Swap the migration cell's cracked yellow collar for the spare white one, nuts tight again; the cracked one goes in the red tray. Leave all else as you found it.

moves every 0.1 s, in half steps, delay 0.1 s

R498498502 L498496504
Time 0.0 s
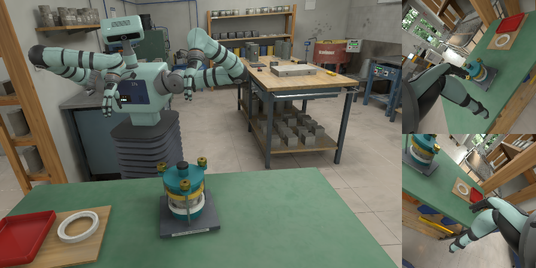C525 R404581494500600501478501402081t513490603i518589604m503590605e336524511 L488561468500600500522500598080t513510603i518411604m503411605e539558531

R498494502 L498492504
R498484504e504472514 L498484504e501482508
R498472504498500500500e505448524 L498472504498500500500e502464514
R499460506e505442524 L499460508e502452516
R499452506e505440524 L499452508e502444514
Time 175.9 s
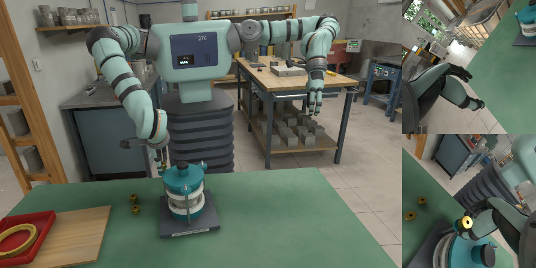C525 R463601412501600500481500598031t513517604i520561605m506561605e435511433 L582569431500600500519500598056t513495605i521427606m506427605e624514517

R500496502500402502500
R500496500498438502500
R498498502
R498496502500496500500
hold
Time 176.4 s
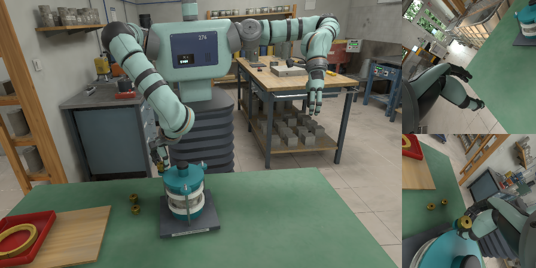C525 R463601412500600500438500579031t513517604i520561605m506561605e441509433 L582569432500600500519500598056t513495605i521427606m506427605e624515517

hold
Rt499503500i500498500m500498500
R498498502500504500500t499505500i500496500m500496500
R498498502500508500500
R496498502498518500500t501500500i500499500m500499500
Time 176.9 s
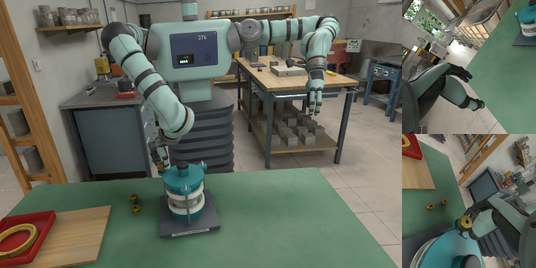C525 R463601412500600501441500580026t512520605i520558605m506558605e441510433 L582569432500600500519500598056t513495605i521427606m506427605e624515517

R496498502498556500500t501512497i499496499m500496499
R496498502500596498500t503524492i499490497m499490496
R496500502500612498500t504532486i498486495m499486494
R495500505500614498500t505531487i498486496
R495498507500616498500t505531487i498485496m500486495
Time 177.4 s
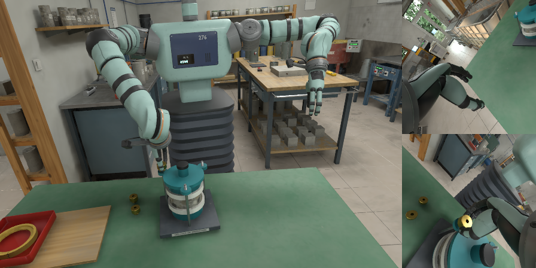C525 R463601411500600499509501600022t512522604i520557604m505556604e430513433 L582569431500600500519500598056t513495605i521427606m506427605e624515517

R497498506500616498500e407492517
R497498506500616498500t506528489i498487496m500488495
R497498506500614498500t505524491i498490497m499490496
R498498504500614498500t506519494i498493498m499493497
R498498504500616498500t506516496i498495499m500495499
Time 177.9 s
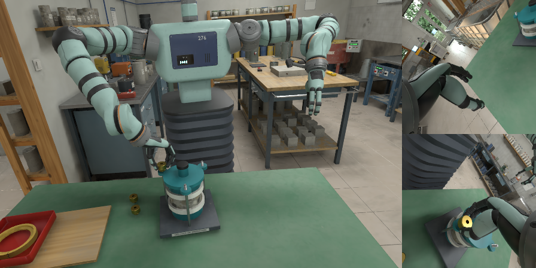C525 R463601411499600499593501537022t510522604i521556605m505556604e405510438 L582569432500600500519500598056t513495605i521427606m506427605e624515518

R501498506500616498500t505513497i498495499m500496499
R503498506500616498500t505512497
R503498506500614498500i499495499
R502498504500616498500t505514497e547476486
R502498502498616500500t505517495i499494498m500495498e513522488
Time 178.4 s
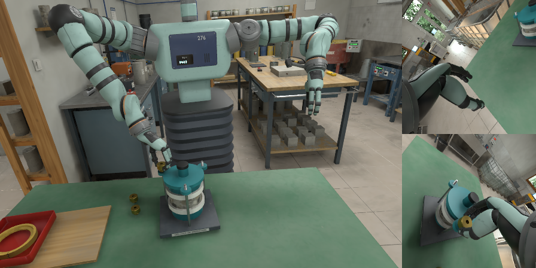C525 R463601411501600500574499433023t511520604i520556605m505556605e406496440 L582569431500600500519500598056t513495605i521427606m506427605e624515517

R500498504498616502500t505520494i499493498m500494498e499556488
R498498504500614502500t505521494i499493498m500494498e518562484
R500498504500604502500t505522494i499491498m500492498
R502498504500564502500t504522493i499489497m500491497
R502498504500522502500
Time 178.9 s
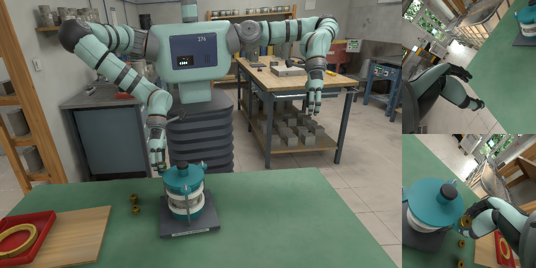C525 R463601412500600500482500402022t513522604i520557605m505556605e411506436 L582569432500600500519500598056t513495605i521427606m506427605e624515517

R500498502t504518495i499490498m500492497
Rt504516495i498492498m500493497
Rt503512497i499494498m500495498
Rt501504499i500498499m500498499
R500498502500492500500t499500500i501500500m500501500
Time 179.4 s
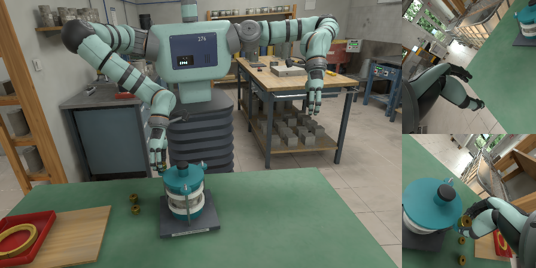C525 R463601412500600500477500403023t512521604i520558605m505557605e414506436 L582569432500600500519500598056t513495605i521427606m506427605e624515517

R500498502500454500500t500499500i500501500m500501500
R500498502500416500500t500499500i500502500m500502500e440492521
R498498502500398498500t500498500i500503500m500502500
R496498502500394498500t500498500i500502500m500503500e449480526
R494498503500394498500m500502500
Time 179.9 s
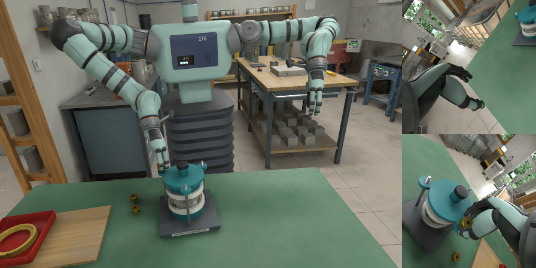C525 R463601412500600500549500413029t512518605i521561605m505560605e401503441 L582569432500600500519500598056t513495605i521427606m506427605e624515517

R496498502500396500500m500501500
R498496500500396500500
R498496500502394500500
R498496502502394500500m501500500e534508482
R498496500502396500500
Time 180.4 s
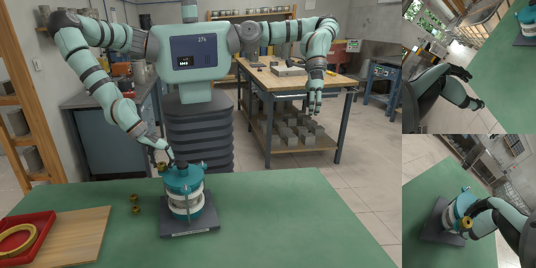C525 R463601412500600499600500495031t512518605i521561605m505561605e404500440 L582569431500600500519500598056t513495605i521427606m506427605e624515517

R496498500502396502500
R498498502502396502500e554538476
R498498502500396500500
R498498500500396502500
R500496500500396502500e576530481
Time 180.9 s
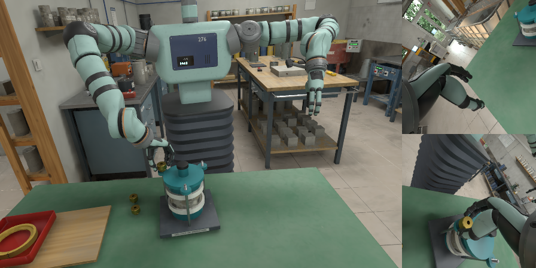C525 R463601412501600499566500576031t512518605i521561605m506561605e415507435 L582569431500600500519500598056t513495605i521427606m506427605e624515517

R500496502500394502500
R500498504500394502500e576520493
R500498502500396502500
R500496502500396502500
R500496502500402502500e549492502
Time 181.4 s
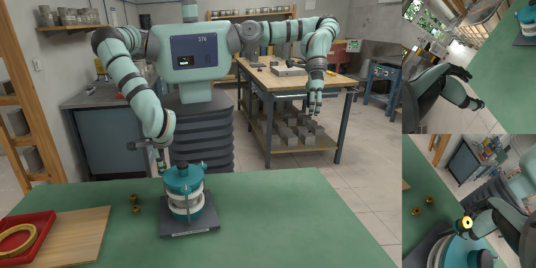C525 R463601412501600500462500592031t512517605i521561605m506561605e438511433 L582569431500600500519500598056t513495605i521427606m506427605e624515517

R498498502500440502500
R498498502498480500500
R498498502498496500500
hold
Rt500503500i499498500m500497500
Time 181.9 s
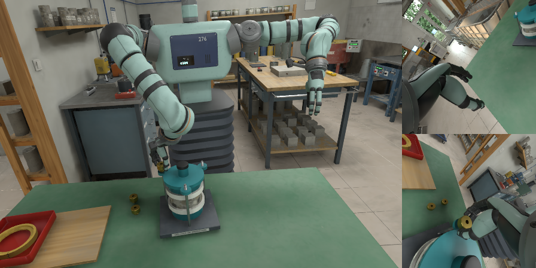C525 R463601412500600500438500579031t512517605i521561605m506561605e440510433 L582569432500600500519500598056t513495605i521427606m506427605e624515517

Rt500505500i499496500m500495500
R498496502500502500500t500505500i500496500
R498496502500508500500t500504499i500499500m500499500
R496498502500520500500t501516495i499494498m499495497
R496498502500556498500t503527490i498489496m499489495
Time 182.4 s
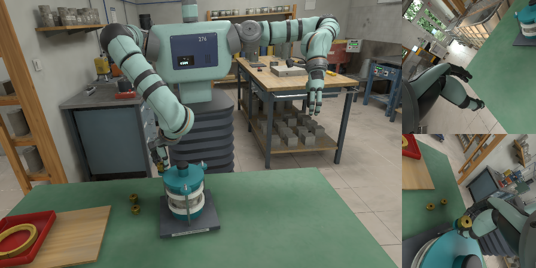C525 R463601412500600500445500583024t512521604i520558605m505557605e439511433 L582569432500600500519500598056t513495605i521427606m506427605e624515517

R496498502500594498500t504530488i498487496m499488495
R496498504500612500500t504529488i498486496m500488495
R495498505500616500500t504531487i498484495m500486494
R497498506500616498500t504530488m500487495
R497498506500616498500t505527489i499486496
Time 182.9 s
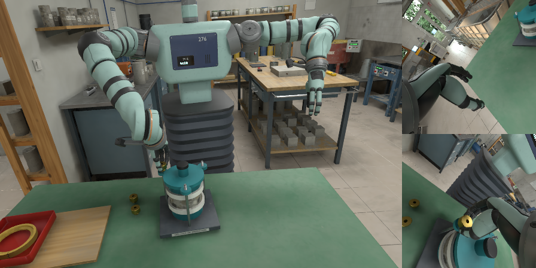C525 R463601411499600500531500595022t511522604i519557605m505556604e424514433 L582569431500600500519500598056t513495605i521427606m506427605e624515518

R496498504500616498500t505525491i499489497m499490497
R496498504500616498500t505522493i499491498m499492498
R499498506500616498500t505518494i499493498m500493498
R499498506500616498500t505515496i499494499m500494499
R501498506500616498500t505513497i499495499m500495499
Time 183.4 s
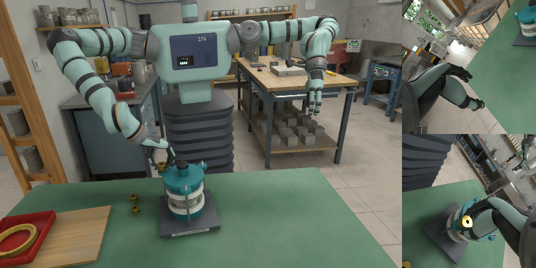C525 R463601411499600500600501504022t511522604i520557605m505557605e398508441 L582569432500600500519500598056t513495605i521427606m506427605e624515518

R503498506500616498500m500495498
R503498506500614498500t504513497e579430483
R502496504498616498500m500496499e565464484
R500496502498616500500t505516496m500496499e531508486
R500498504498616502500t505518495i499495498m500495498e502548486
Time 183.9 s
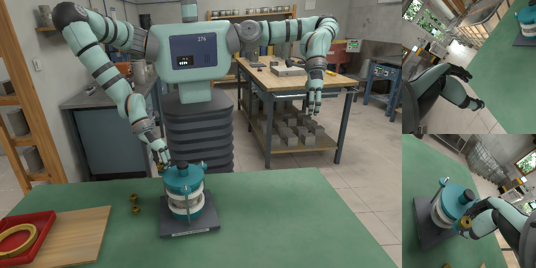C525 R463601411502600500557499418023t511520605i520556605m505556605e409495439 L582569431500600500519500598056t513495605i521427606m506427605e624515517

R500500504500614504500e498574484
R498498504502606502500t505517495m500495498
R500498504500566502500t505519494i499492498m500493497e527526487
Rt504523492i499489497m500491496
Rt504525491i499488497m500490496
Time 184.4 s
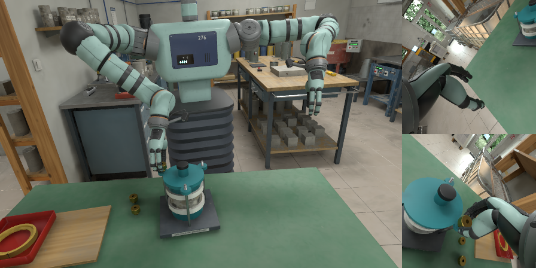C525 R463601412500600501477501403023t513522604i519558605m505557605e412507436 L582569431500600500519500598056t513495605i521427606m506427605e624515517

R500498502498500500500i499487497
hold
Rt504524492i498488497
Rt503517495i499491498m499493498
Rt501506498i500497499m500497499
R500498502500492500500t500499500i500501500m500501500
R500498502500454500500t500499500i500501500
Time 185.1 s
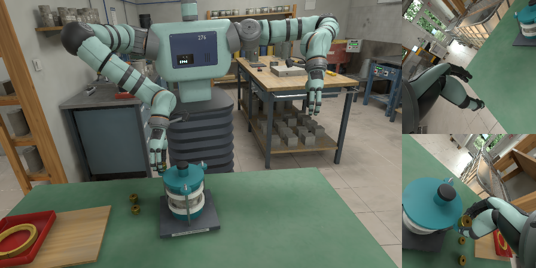C525 R463601412500600500478500403024t513521604i520558605m505557605e412508436 L582569432500600500519500598056t513495605i521427606m506427605e624515517

R500498502502414500500t500499500i500502500m500502500e442488521
R498498502502398500500t500498500i500503500m500502500
R496496504500394498500i500502500m500502500e454474524
R494498503500394498500m500501500
R496498502500394498500t500499500
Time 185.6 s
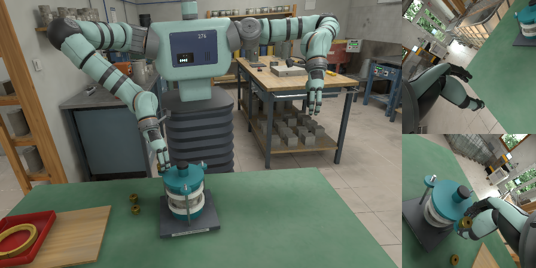C525 R463601412499600500557500418030t513518604i520561605m505560605e400502441 L582569432500600500519500598056t513495605i521427606m506427605e624514517

R498496500500394498500
R498496502502394500500
R498496502502394502500m500501500
R498498502502394502500
R498498502502394500500
